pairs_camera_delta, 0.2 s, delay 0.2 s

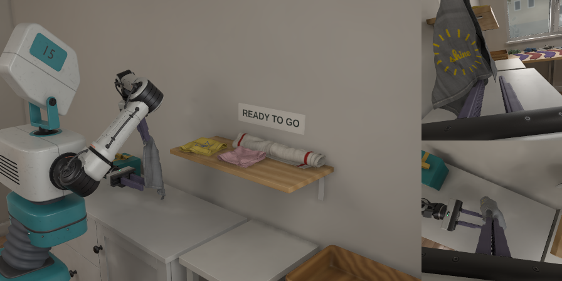R -260 -13 1757, 20 82 54, 86 12 -50, 3. L -274 187 1821, 79 23 -56, -61 24 -76, 34. Base. Camera 839, -1 -96 -29

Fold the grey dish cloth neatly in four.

R: position x=+0 y=+0 z=+0 grip=+2 | L: position x=+9 y=+2 z=-8 rotation rx=+0.0 ry=-0.1 rz=+0.0 | base forward=+0 left=+0 turn_left=+0.0
